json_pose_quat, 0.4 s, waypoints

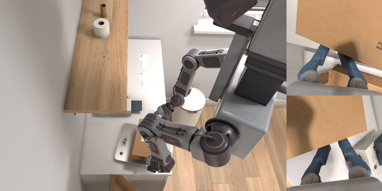R 351 -73 941, 46 59 -67, 71 21 67, 16. L 286 156 939, 60 -14 -79, -80 -22 -56, 16. Base. Camera 111 692 2253, 23 -55 -80, -89 -44 5
{"right": {"position": [0.351, -0.073, 0.941], "rotation": [0.046, 0.482, 0.775, 0.406], "gripper": 0.016}, "left": {"position": [0.286, 0.156, 0.939], "rotation": [0.144, -0.726, 0.606, -0.292], "gripper": 0.016}, "base": [0.000, 0.000, 0.000]}

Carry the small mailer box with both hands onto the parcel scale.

{"right": {"position": [0.350, -0.064, 0.933], "rotation": [0.039, 0.480, 0.775, 0.409]}, "left": {"position": [0.289, 0.150, 0.931], "rotation": [0.140, -0.725, 0.606, -0.297]}}
